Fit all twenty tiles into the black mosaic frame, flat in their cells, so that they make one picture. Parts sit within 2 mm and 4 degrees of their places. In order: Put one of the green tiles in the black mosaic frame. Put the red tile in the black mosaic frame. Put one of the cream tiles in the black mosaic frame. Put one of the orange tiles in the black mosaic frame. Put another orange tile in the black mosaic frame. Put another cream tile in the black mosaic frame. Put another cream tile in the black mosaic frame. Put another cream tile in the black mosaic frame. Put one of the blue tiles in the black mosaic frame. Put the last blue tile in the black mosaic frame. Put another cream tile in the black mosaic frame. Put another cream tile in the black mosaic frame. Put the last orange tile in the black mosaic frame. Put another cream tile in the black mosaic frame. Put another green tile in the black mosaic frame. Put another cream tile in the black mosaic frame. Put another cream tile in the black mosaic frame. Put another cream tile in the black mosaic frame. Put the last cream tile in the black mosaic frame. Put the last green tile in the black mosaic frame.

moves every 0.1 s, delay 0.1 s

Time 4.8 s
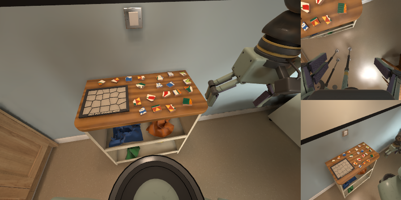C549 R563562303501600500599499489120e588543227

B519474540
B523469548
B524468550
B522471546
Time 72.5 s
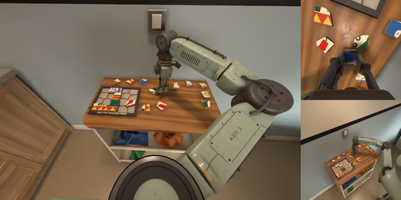C549 R514606370500600500477500597035e575557304

R442500505500507500500e469493531
R442500504500507501500e467494530
R442500504500507501500e465497529
R442499505500508500500e461495528
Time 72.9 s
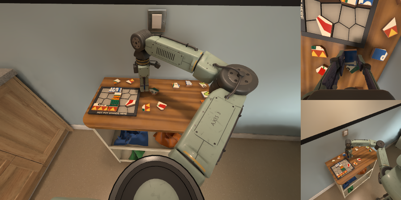C549 R489606372500600500487500599035e560555318

R441500505500508500500e459496526
R443500504501507500500e458497523
R443500504501507501500e456498521
R442500505500507501500e453499519
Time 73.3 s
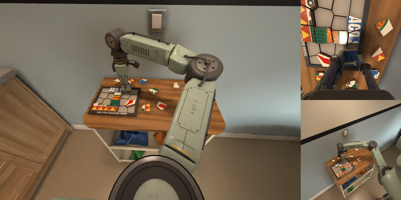C549 R463606374500600500499500600035e540553328

R442500505500507500500e450499517
R444501504501507500500e451499513
R454504503501506500500
R468505503501504501500
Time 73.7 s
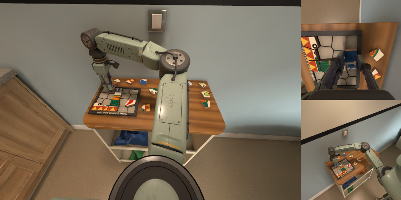C549 R442606376501600499508500600035e524553334

R483506502
R495506501500501501500
R500504500
R501502500500500500500
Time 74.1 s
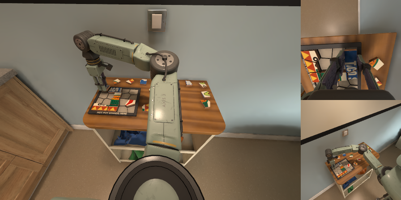C549 R435609376499600500512500599035e516555335

R500501500
hold
hold
hold
R501504500
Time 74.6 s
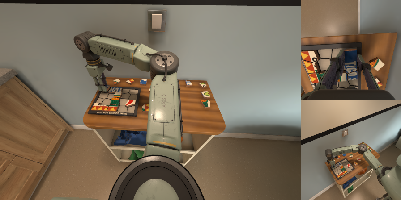C549 R435609376500600500511500599035e516556335

R501509501
R500510501
R499507501
R499505500
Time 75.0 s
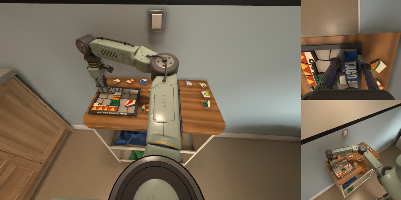C549 R435613377500600500511500599035e516557336

R500503500500500500510
R501501500500500500505
hold
R500500500
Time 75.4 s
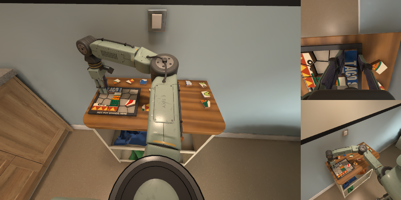C549 R435614377500600500511500599040e516558336

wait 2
R500494500e498493499
R500488500500500500513
R504485501500503500500
R511486504500508500500
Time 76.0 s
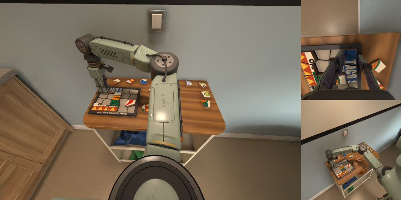C549 R436610377500600500512500599044e516555335

R526491509500519501500
R541496514501530503500e536494492
R552499517502538503500e544493488
R556499518502542503500e543494486
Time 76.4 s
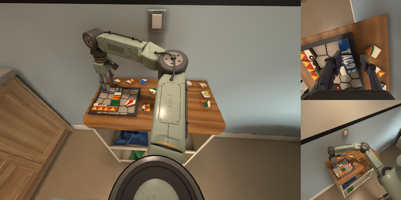C549 R449607381497600502545500590053e530553332

R557499519502543503500e541494484
R558500519502542502500e536495484
R557501519502542501500e531494483
R555502518503541501500e526495485
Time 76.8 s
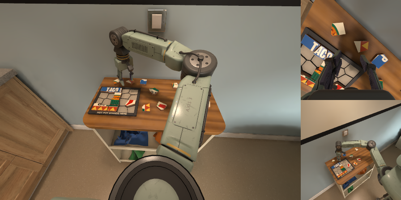C549 R471607389496600507586500552053e543551327

R546505515503534500500e520495487
R532508511502524500500e512498492
R517509506501513500500
R506509502
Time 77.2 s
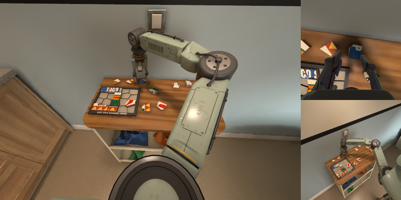C549 R491609396499599512600500501053e552549321

R501506500
R500503500500500499500
R500501500
R500500500500500500500
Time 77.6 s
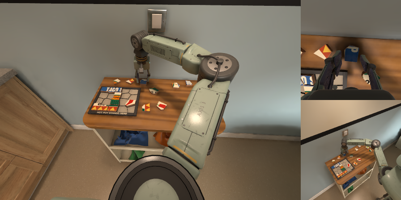C549 R492612396500599512600500500053e552550321

R500500500
hold
R500501500
R501505501
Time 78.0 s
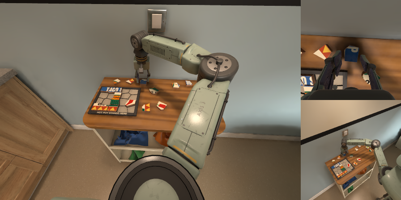C549 R492612396500599512600500500053e553550321

R502509502
R501510501500499500500
R500507500
R501504500
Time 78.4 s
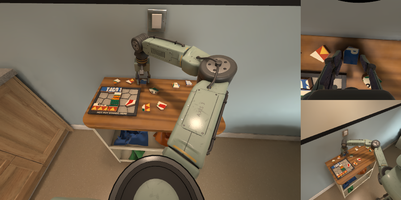C549 R493615396500599512600500501053e553552321

R501502500500500500486
R500501500
R499500500500501500500
R500500500
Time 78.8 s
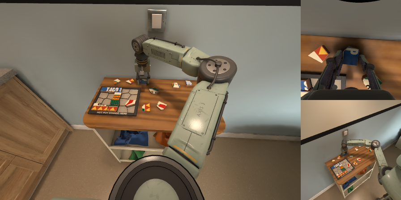C549 R493616396500599512600500500044e553553322

R500499500
R500491500
R500482499500499500495e498489498
R499478495500496500500
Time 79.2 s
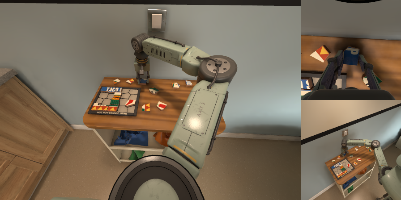C549 R493612396500599512600500500043e553551321

R497479491500491500500
R494486489500479500500
R491493488500467500500e506503497
R488498484500458500500e508507497
